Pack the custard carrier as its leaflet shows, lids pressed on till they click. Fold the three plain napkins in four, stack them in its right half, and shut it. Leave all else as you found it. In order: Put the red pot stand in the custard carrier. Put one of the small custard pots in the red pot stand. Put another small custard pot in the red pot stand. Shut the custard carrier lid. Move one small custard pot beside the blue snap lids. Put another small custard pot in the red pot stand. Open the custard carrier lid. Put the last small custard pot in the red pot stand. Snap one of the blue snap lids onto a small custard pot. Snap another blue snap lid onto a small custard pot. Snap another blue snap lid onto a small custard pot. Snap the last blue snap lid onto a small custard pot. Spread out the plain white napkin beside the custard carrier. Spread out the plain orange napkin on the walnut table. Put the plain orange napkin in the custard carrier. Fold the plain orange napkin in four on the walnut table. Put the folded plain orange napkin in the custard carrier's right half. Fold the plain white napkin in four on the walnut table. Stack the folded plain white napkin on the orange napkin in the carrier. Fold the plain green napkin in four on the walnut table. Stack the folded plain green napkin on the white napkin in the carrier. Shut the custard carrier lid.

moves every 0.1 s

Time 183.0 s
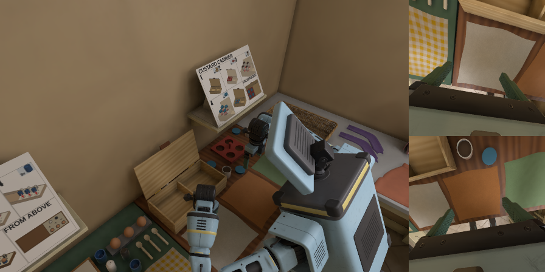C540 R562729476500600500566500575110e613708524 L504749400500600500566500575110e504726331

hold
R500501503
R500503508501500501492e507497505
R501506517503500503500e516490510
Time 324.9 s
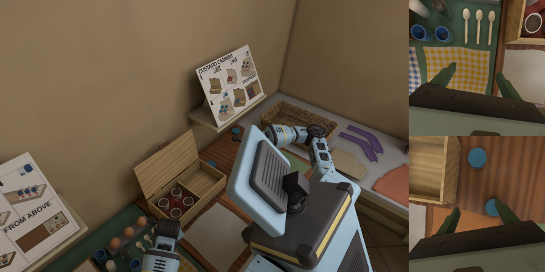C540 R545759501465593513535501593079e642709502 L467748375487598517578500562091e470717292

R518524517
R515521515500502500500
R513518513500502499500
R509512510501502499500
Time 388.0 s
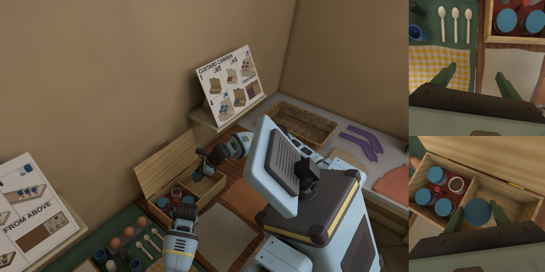C540 R489752470443582502504500600059e593708502 L480748390487598517578500562091e484718307

R467502486500495501500
R468503487500495500500
R469503487500496500500
R471503486500496501500
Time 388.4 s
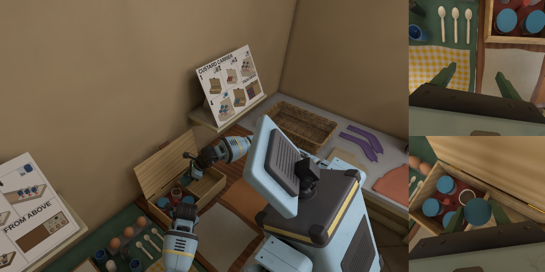C540 R476753465443582498498501600059e581710491 L480748390487598517578500562091e484718307

R474503487501497501500
R479504488501498500500
R483504489500498500500
R487504491
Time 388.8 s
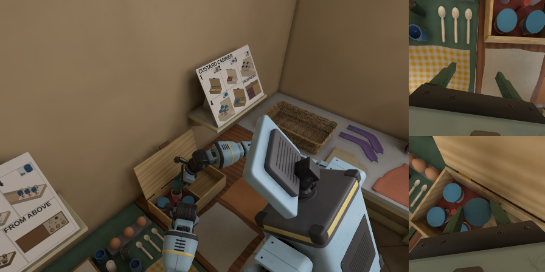C540 R466755459443582496493500600059e573712481 L480749390487598517578500562091e484718307

R491503493
R494502495
R497501497
R499501499
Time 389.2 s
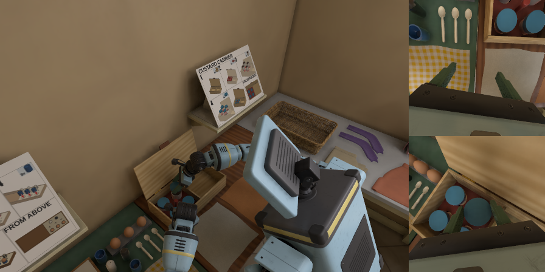C540 R463756457443582496493500600059e571713477 L480748390487598517578500562091e484718307

hold
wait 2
R500501500
R500502500
R500504500
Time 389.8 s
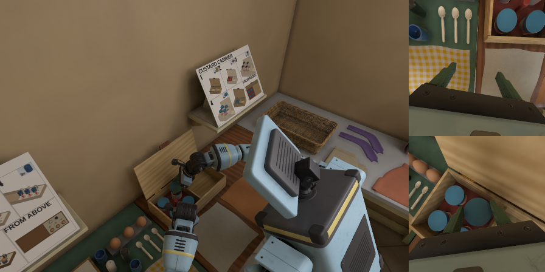C540 R463757457443582496493500600059e571714477 L480748390487598517578500562091e484718307

R500505500
R500505500
R500505501
R500506501
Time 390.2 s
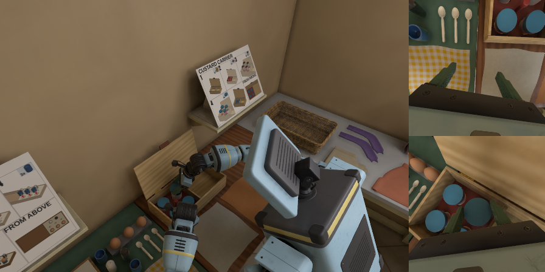C540 R463759457443582496493500600059e571715477 L480748390487598517578500562091e484718307

R500506500
R500505500
R500505500
R500505500
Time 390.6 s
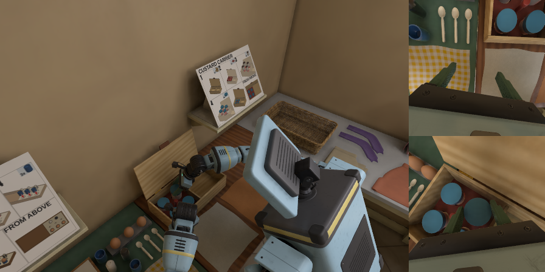C540 R463762457443582496493500600059e571716477 L480748390487598517578500562091e484718307

R501505500
R501505500
R500504500
R500503500
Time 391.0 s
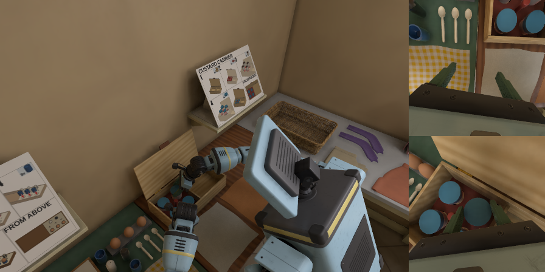C540 R464763457443582496493500600059e571717477 L480748390487598517578500562091e484718307

R500502500
R500502500
R500503500
R500503500
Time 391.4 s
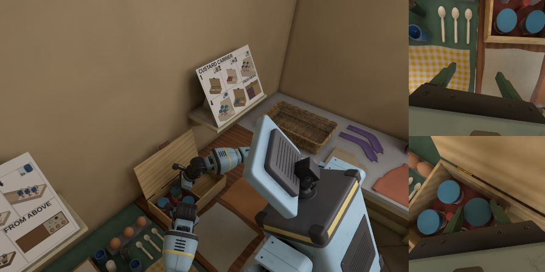C540 R464765457443582496493500600059e571718477 L480748390487598517578500562091e484718307

R500502500
R500502500
R500502500
hold
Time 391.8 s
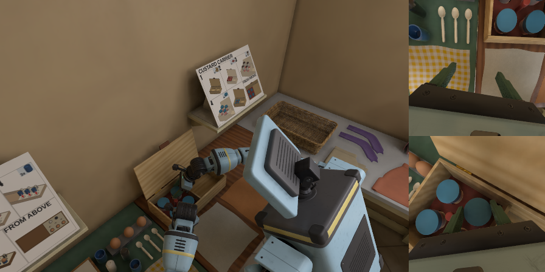C540 R464766457443582496493500600059e571718477 L480748390487598517578500562091e484718307

hold
R500501500
R500503500
R500506500
R500507500
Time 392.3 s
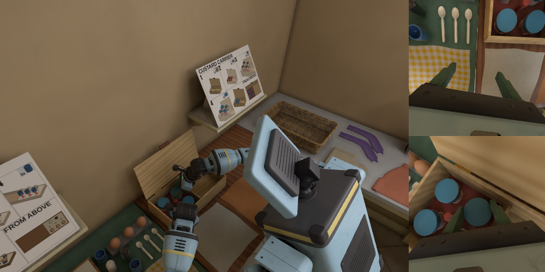C540 R464767457443582496493500600059e571719477 L480748390487598517578500562091e484718307

R500508500
R500510500
R500512500
R500513500
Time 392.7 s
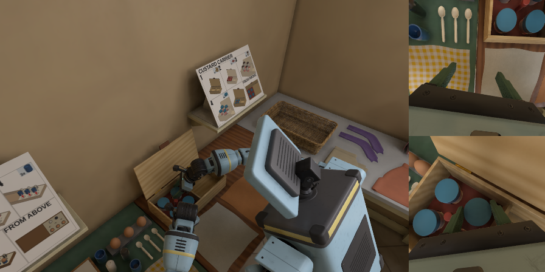C540 R464767457442581497493499600059e571719477 L481748390487598517578500562091e484718307

R500514500
hold
R500515500
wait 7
R499505500500500499500
R500508500500500498500
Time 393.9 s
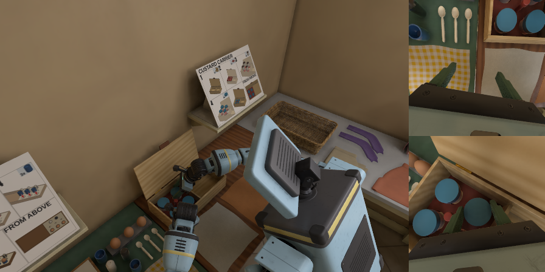C540 R464767457442581497493499600059e571719477 L480748390487598517578500562091e484718307

R500506500
R500504500
R500503500
R500503500500500499514
R500503500500500499506
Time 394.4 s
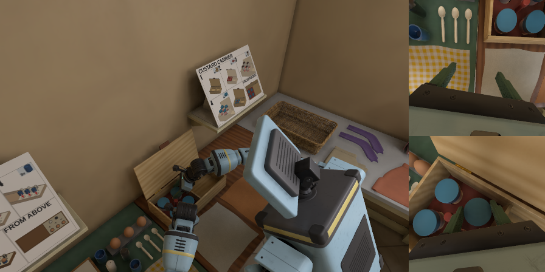C540 R464767457442582497493499600062e571719477 L480748390487598517578500562091e484718307

hold
hold
hold
hold
R500498500
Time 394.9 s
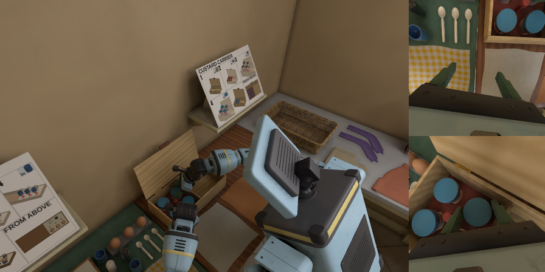C540 R464768457443582497493499600065e571719476 L480748390487598517578500562091e484718307

R500494500
R500489500
R500485501
R500481501
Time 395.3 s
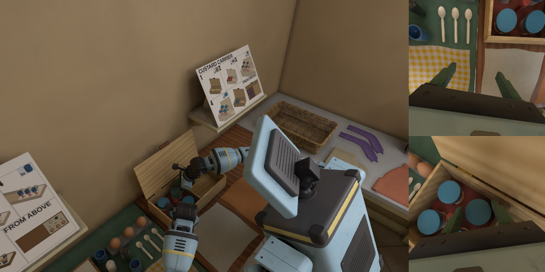C540 R464763457443582497493499600065e571717477 L480748390487598517578500562091e484718307

R502479500499501500500
R507480500499502498500
R514482501500504496496
R523485500500507494500
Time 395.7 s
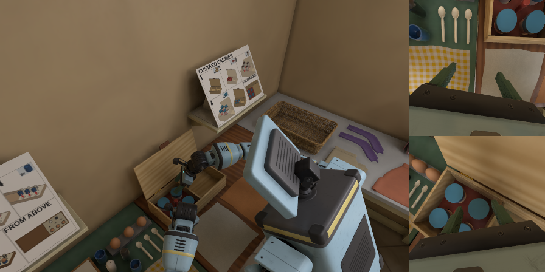C540 R467754457445584498497500600065e572711479 L480748390487598517578500562091e484718307

R530487501499509492493
R536489501499511491500
R540491500499512490500
R541494498498512489500
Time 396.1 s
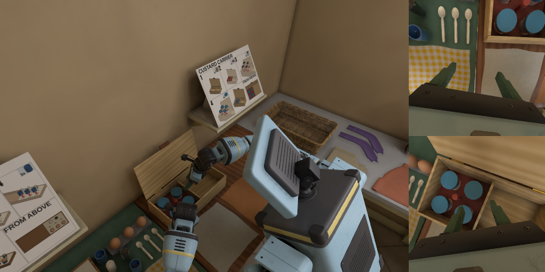C540 R482749458456590505513501599058e577704486 L480748390487598517578500562091e484718307

R542497497497512489496
R543501494497512490500
R544504491497513491500
R545507490496513490500
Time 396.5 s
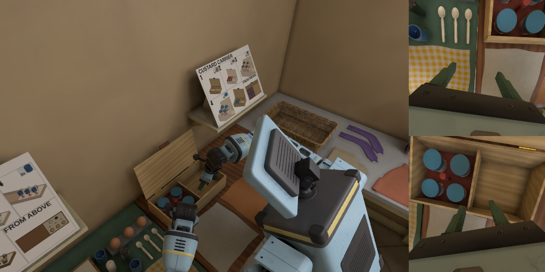C540 R501749455471595508531502595054e583700492 L480748390487598517578500562091e484718307

R545508490495513490500
R545507489495513491500
R545507489496512491497
R541506490496511491500
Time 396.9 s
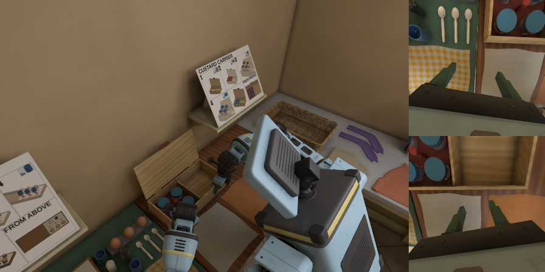C540 R521752451485599506549502587051e589700497 L480748390487598517578500562091e484718307

R534506491497510492500e510498508
R524504493498507495500
R515502495498504497500
R507501498499502498500
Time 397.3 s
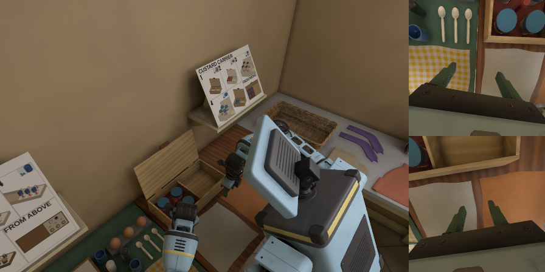C540 R532753448493600504559501581051e592700500 L480748390487598517578500562091e484718307

R502501500
hold
hold
B498502500
B491508500
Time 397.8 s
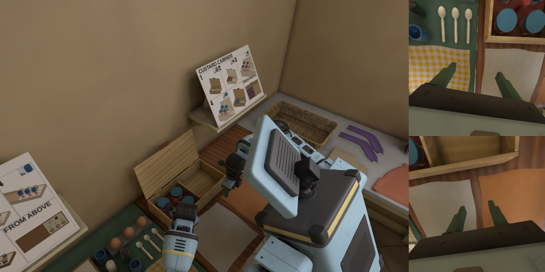C540 R533754448494600504559500581051e592700499 L480749390487598517578500562091e484718307

B481517500
B473524500
B470527500
B471527500
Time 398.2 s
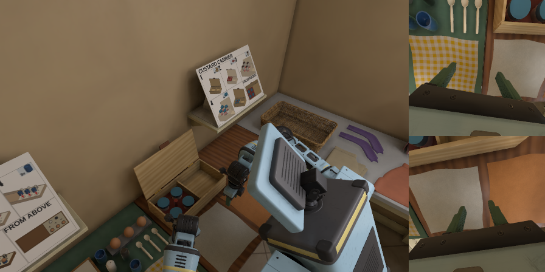C540 R534753433494600504559500581051e594700485 L482748375487598517578500562091e485718293

B475523499
B483515499
B493506500
hold
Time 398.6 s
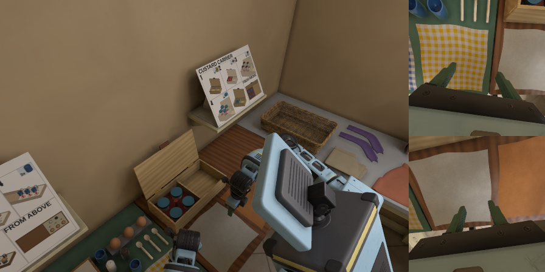C540 R536753422494600505559500581051e595700475 L483748365487598517579500562091e487718282

hold
hold
hold
hold
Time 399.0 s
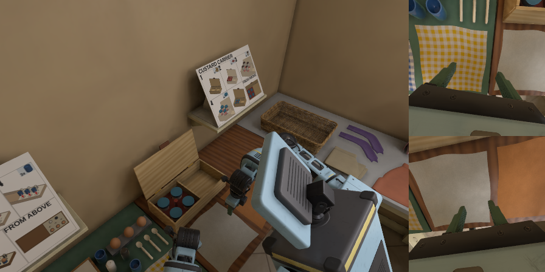C540 R535754424494600504559500581051e595700475 L483748366487598517579500562091e486718283

hold
hold
R502501498 L504501500499499499497
R505501496500501499500 L509503500498498499491
